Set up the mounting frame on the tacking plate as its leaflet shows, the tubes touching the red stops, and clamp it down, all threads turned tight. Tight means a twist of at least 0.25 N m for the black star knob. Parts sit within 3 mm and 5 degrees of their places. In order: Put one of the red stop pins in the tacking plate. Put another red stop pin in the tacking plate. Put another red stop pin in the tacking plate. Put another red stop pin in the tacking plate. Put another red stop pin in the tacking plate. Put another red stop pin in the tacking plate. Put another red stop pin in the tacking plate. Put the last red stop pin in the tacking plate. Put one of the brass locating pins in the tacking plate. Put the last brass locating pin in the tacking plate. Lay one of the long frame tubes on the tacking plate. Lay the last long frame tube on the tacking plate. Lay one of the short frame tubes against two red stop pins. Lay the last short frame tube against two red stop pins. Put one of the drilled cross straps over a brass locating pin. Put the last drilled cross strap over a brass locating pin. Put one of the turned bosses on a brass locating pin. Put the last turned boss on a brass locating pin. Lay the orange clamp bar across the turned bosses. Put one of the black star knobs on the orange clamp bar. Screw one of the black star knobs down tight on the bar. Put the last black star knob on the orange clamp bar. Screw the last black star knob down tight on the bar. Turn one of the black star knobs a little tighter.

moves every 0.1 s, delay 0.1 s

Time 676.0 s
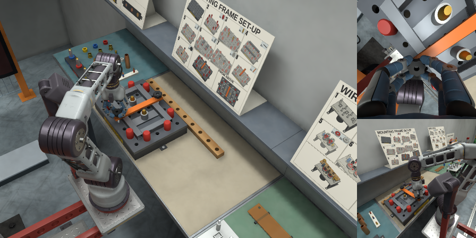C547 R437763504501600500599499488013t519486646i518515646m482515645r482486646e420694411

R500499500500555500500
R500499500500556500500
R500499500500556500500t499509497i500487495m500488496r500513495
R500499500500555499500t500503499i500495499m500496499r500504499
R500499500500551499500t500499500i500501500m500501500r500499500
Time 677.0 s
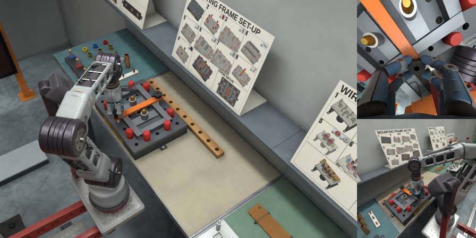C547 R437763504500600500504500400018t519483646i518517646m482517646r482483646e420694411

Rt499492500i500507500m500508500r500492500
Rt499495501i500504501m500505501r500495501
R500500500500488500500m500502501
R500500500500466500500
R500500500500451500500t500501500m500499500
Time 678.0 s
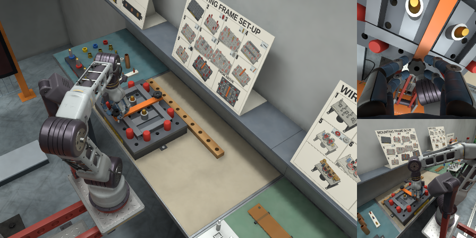C547 R437763504501600500592499461031t518477647i518524647m482524647r482476647e420694411

R500500500500445501500
R500500500500445500500
R500500500500445500500
R500500500499444500500
R500500500499444500500
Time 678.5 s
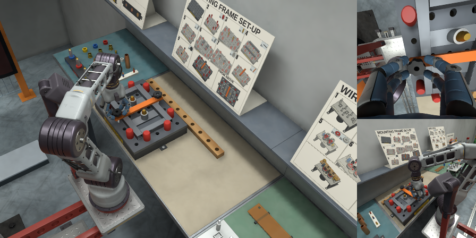C547 R437763504500600500583499556031t518477647i518524647m482524647r482476647e420694410

R500500500500445500500
R500500500500445500500
R500500500499445500500
R500500500499445500500
R501500500500445500500
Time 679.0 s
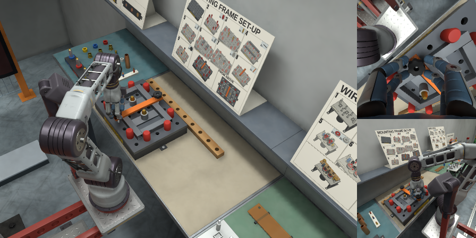C547 R437763504501600500496500600031t518477647i518524647m482524647r482476647e420694410

R501500500500445500500
R500500500499445500500
R500500500499444500500
R500500500500444500500
R500500500500445500500
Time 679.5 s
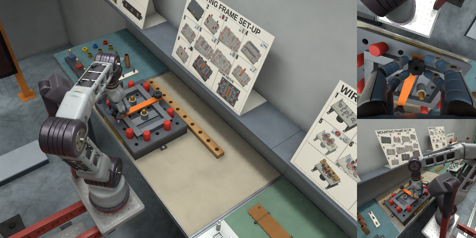C547 R438763504501600500413500549031t518477647i518524647m482524647r482476647e420694410

R500500500499445500500
R500500500499445500500
R500500500500445500500
R500500500500445500500t500504500i500496500m500497500r500504500
R500500500499445500500t500505500i500494500m500495500r500506500
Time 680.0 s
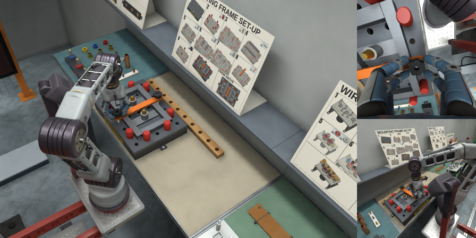C547 R438763504501600501412501452031t518477647i518524647m482524647r482476647e420694410

R500500500499457500500t500505500i500494500m500495500
R500500500500478500500t500505500i500494500m500495500r500506500
Rt500504500m500495500r500505500
Rt500503499i500495498m500496499r500505498
R500500500500512500500t500507497i500488495m500490496r500511495
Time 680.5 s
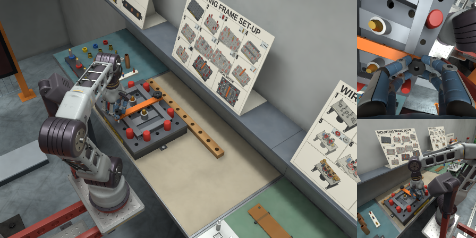C547 R438762504501600500445501416018t518483647i518517647m482518647r482483647e420694410

R500501500500534500500t500508496i500487494m500488495r500512495
R500500500500549500500t500507497m500490496
R500499500501554500500t500508497i500487495m500488495r500512495
R500499500501555500500t500509496i500485494m500486494r500515494
R500499500500556500500t500511495i500483493m500484493r500517493
